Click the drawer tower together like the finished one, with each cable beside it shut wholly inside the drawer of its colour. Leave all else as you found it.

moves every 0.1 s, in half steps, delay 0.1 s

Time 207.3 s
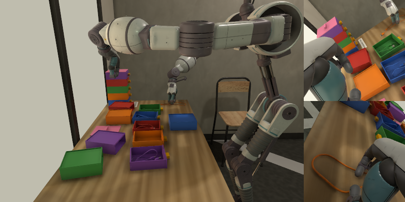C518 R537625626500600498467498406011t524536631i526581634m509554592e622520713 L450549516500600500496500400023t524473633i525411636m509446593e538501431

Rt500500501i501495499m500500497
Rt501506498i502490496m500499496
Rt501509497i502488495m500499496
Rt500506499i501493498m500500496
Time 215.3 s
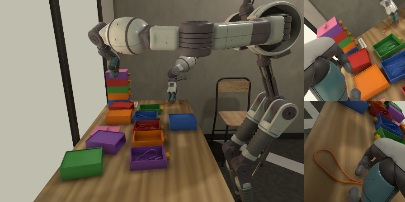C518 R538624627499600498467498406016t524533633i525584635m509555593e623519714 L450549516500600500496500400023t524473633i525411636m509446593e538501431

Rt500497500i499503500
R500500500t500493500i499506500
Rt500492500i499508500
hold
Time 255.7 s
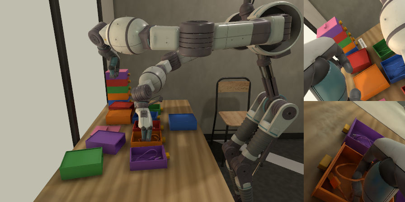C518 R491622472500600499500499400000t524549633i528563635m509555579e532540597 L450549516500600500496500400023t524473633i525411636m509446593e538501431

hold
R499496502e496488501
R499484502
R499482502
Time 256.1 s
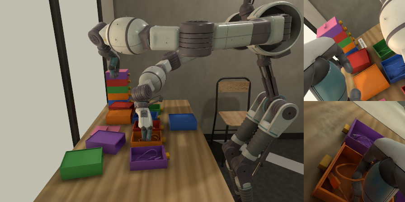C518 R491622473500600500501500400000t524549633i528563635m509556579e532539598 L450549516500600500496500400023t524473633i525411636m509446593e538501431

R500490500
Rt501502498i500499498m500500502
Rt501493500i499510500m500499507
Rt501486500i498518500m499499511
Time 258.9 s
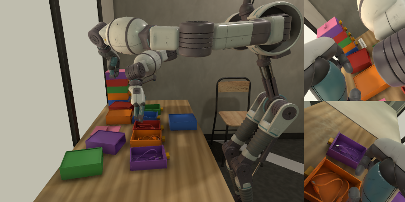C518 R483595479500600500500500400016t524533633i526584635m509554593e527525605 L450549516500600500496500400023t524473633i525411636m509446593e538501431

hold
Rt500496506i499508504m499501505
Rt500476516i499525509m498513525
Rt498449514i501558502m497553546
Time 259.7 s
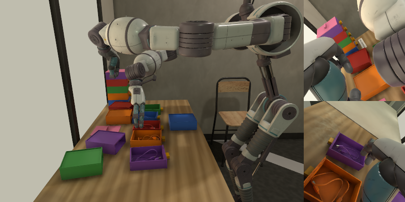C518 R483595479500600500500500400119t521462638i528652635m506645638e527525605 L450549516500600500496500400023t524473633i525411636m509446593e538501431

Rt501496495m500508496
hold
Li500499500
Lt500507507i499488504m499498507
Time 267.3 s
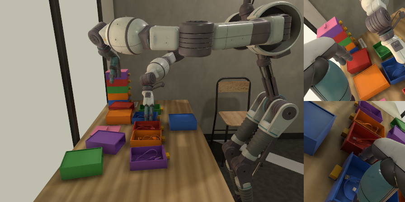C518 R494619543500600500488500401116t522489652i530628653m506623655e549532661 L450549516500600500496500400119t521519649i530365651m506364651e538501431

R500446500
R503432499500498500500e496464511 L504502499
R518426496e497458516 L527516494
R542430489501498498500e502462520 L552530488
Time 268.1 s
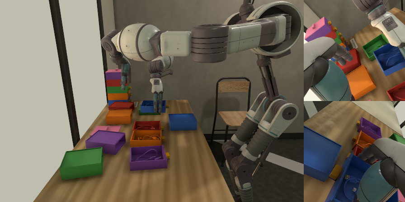C518 R511598539501600500491500400116t522489652i529628653m506623654e549521668 L466559512500600499496499400119t521519649i530365651m506364651e547505419

R609492477499496496500t499513503i501492503m500493501e506504506 L592554482
R607490476499496496500e505506504 L591552480
R607490475499496496500e503510499 L591552480503498499500
R608490473499494496500e500514494 L591552480
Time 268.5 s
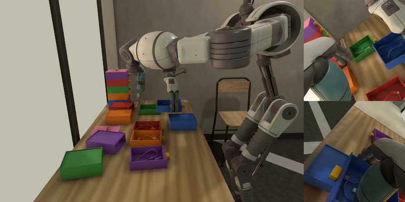C518 R534596534503600500494500400118t521488652i531630653m506622655e551522670 L486570509499600499497499400119t521519649i530365651m506364651e559508406

R609490475499494496500e499516491 L591552480
R607490475501496496500 L590552482501500498500
R607490475501496496500 L592554482
R607490475499494496500 L590552482
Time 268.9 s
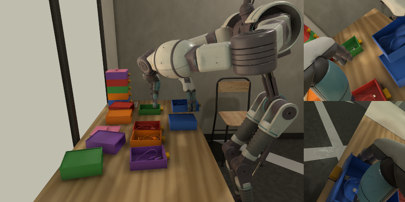C518 R557595528505600500497500400118t521487652i531630653m506622655e551525668 L505581505500600500498500400119t521519649i530365651m506364651e572511396

R609492475499494496500e492534472 L589552479500498500500e558502464
R609496475499496496500e490538465 L589550481e558498466
R607506475499494496500 L579542484
R598524478500494494500 L563536487501500498500
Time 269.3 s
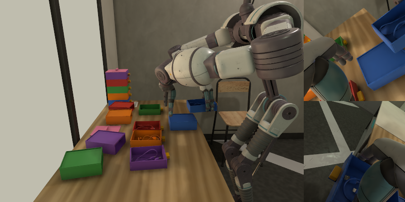C518 R580593523508600500501500400118t521487652i531630653m506622655e549533662 L524591501499600500499500400119t521519649i530365651m506364651e584512388

R571554483500494494500 L534522492
R539576492499494496500 L511508497
R515576499499494497500t501515503i499490502e518538496
R502558501499496497500e511520499
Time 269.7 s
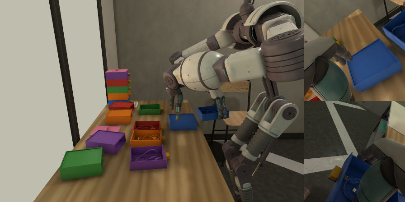C518 R593605520511599501505500400118t521487652i531630653m506622655e551546656 L530595499500600500499500400119t521519649i530365651m506364651e590513385

R498532499e506510500
Re504504499
R500500500
hold
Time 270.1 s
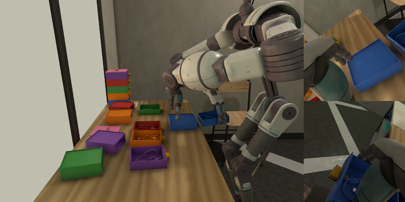C518 R593611520512599501507500400115t522490652i530627653m506622655e553549655 L530595499500600500499500400119t521519649i530365651m506364651e590513385

hold
hold
hold
L499500497
hold
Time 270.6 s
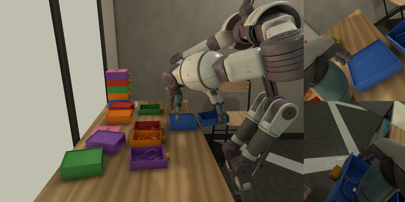C518 R593611520512599500506500400115t522490652i530627653m506622655e553549656 L530595500500600500499500400119t521519649i530365651m506364651e590513385

hold
hold
R497504501501500503500 L518518504
R495510503 L534536507
R494512504502498501500 L538542506
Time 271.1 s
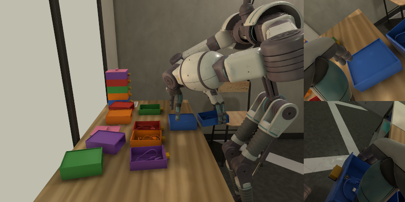C518 R592611520512599501506500400115t522490652i530627653m506622655e553549656 L531596500500600500499500400119t521519649i530365651m506364651e590514385

R494510504t499512503i500494502m500493500 L528536503500498500500
R497506503 L516532501
L506530500
L500528500
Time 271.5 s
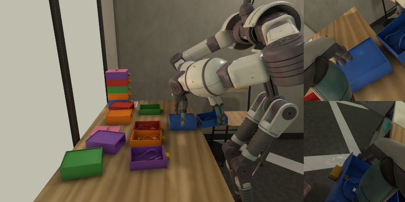C518 R592614521511599502507501400117t521489652i530628653m506622655e553549656 L537604500500600500500500400119t521519649i530365651m506364651e592516385

L500526500e494504504
L502518501e495500503
hold
hold
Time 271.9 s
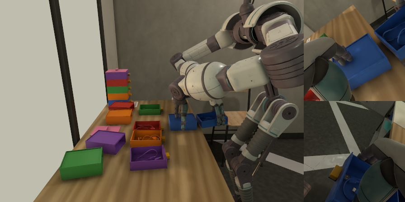C518 R591614521511599502507501400117t521488652i530629653m506623655e553548656 L537608501500600501500501400119t521519649i530365651m506364651e592517385

L500506500m500500501
hold
hold
R489502501 Lm500500502
R480506502
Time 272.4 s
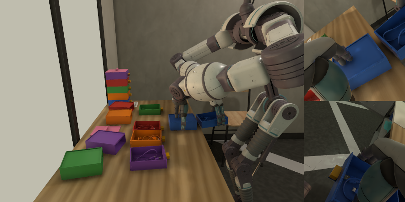C518 R592614521511599502507501400117t521488652i530629653m506623655e553549656 L537609501500600502500502400119t521519649i530365651m506365651e592517385

R476508503498500499500
R476508503
R479504499
R484502499
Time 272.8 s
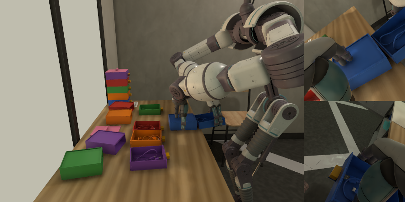C518 R587615522512599501507500400117t521488652i530629653m506623655e553547657 L537608501500600502500502400119t521519649i530365651m506365652e592517385

R491500501 Lm500499500
R494496504
R496494507
R496496507
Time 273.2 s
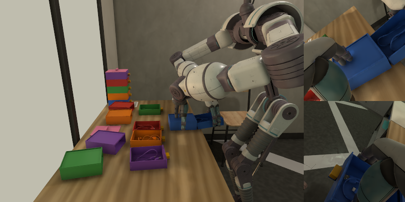C518 R586615522512599501507500400117t522488652i530629653m506623655e553546658 L537608501500600502500502400119t521519649i530365651m506364652e592517385

R493500502501500503500
R488504498500502506500t497513503
R487506496500504506500 Lm501502501
R485508495500504506500
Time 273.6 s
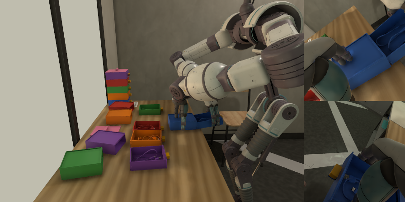C518 R584615522510600501506500400117t523488652i530629653m506622655e553546658 L537609501500600502500502400119t521519649i530365651m505363652e592517385

R481510494499504508500
R479510493499504510500 Lm501503501
R477512492499504510500 Lm501504501
R479512493501506511500
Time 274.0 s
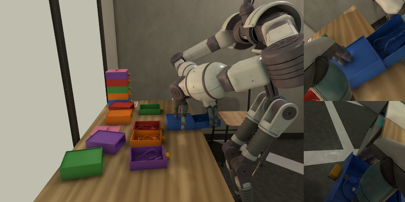C518 R581617521505600500503500400118t522487652i530629653m506622655e554548658 L537609501500600502501502400119t521519649i530365651m505362651e592517385

R485508495499504508500 Lm502504501
Re499500497 Lm502504501
Lm502504501
hold
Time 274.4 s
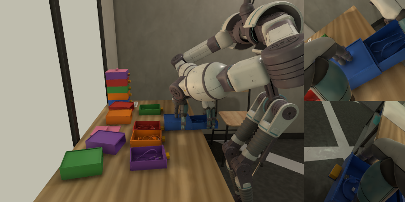C518 R578618520500600500501500400118t521487652i530629653m506623655e555550657 L537609501500600502500502400119t521519649i530365651m506364651e592517385

Lm501504501
hold
R500500500
R508498501501498498500
R514494503500496494500
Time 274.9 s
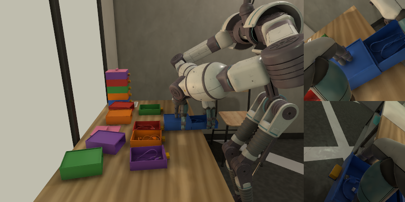C518 R578618520500600500501500400118t521487652i530629653m506623655e555550657 L537609501500600502500502400119t521519649i530365651m506364651e592517385

R515488505501494490500
R511484506501492485500 Lm501504502
R507484504501492485500
R503488503500494487500
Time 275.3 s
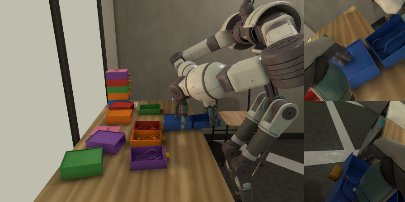C518 R582616521507600501506500400118t520487652i530629653m506623655e553547657 L537608501500600502500502400119t521519649i530365651m506365651e592517385

hold
hold
R500498500 Lm500503501
hold
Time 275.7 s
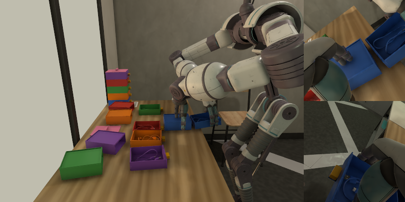C518 R582615522511599501507500400118t520487652i530629653m506623655e551544658 L537608501500600502500502400119t521519649i530365651m506365652e592517385

Rt500513503
Li500501500
R504496499 L501492498t500503498i500498498m500500499
R515488501 L501472498
R519480500 L497448501m500497498
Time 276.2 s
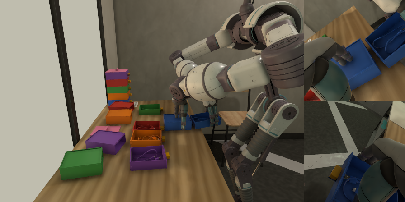C518 R582614522512599501507500400117t520488652i530629653m506623655e551544658 L537608501500600502500502400119t521519649i530365651m506366652e592517385

R519480500500502500500 L493434502t500501500i500499500m500499500
R515486501t501512503 L476442503t500499500m500499500
L451466503498502499500t500496502i500502501m500501501
L438488503496502499500t500498501i500503501e458498520
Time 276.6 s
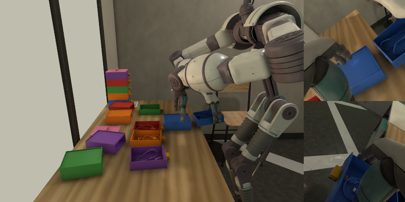C518 R586610522511599501507500400117t520488652i530629653m506623655e552544658 L535596501500600500500500400119t521521648i530362649m506364651e592514384

L442500502t500498501m499500500
L461502502t500496501i500504502m500501500
Lt500500501i500500501
Lt500499500
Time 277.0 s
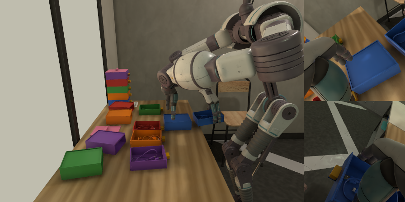C518 R586610522512599501507500400118t521488652i530629653m506623655e552544658 L524595501501600498499498400119t522518649i530366651m506364651e585514388

Lt500502499
hold
Lt500502500m500500501
R498502499 L503506499
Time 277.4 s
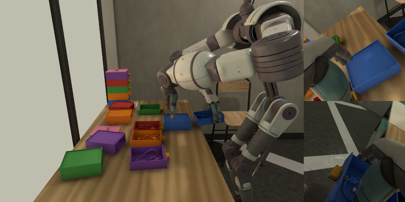C518 R586610522512599501507500400118t521488652i530629653m506623655e552544658 L524595501500600498499498400119t522518649i530365651m506365651e585514388

R494506500 L515522499
R489510501e496492501 L526538498502498501500
R485512501 L528542499
R484512499499498502500 L520536498502500501500
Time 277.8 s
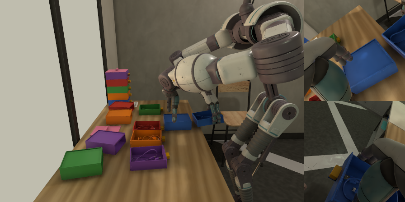C518 R585612522512599501507500400118t521488652i530629653m506623655e552544658 L527599501500600499499499400119t522520649i530365651m506365652e586515388

R483514501 L511532499502500501500
R485512501 L502528501
R491506501 L500528500
R498502499 L500524500
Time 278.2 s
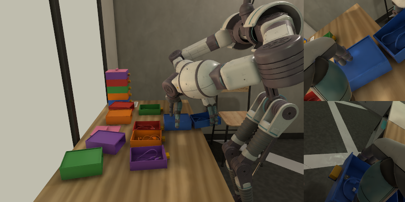C518 R582614522511599501507500400118t521488652i530629653m506623655e551543658 L529606501500600500500500400119t522520649i530365651m506365652e588518387

L502514501
L503510499
Lm500499500
hold
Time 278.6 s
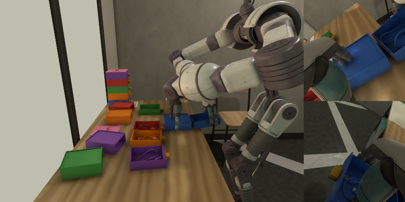C518 R581614522511599501507500400118t521488652i530629653m506623655e551543658 L529608501499600501500501400119t522520649i530365651m506365652e588519387

R497500501
R492502499 L500504500
R488506498
R485504499
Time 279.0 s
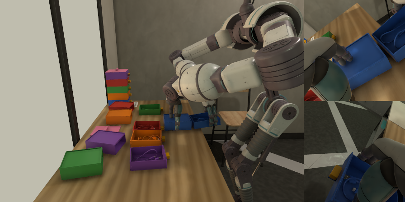C518 R581615522511599501507500400118t521488652i530629653m506623655e551543658 L529609501499600502500502400119t522519649i530365651m506365651e588519387

R487502500
R491498501 Lm500499501
R496496505
R497494508
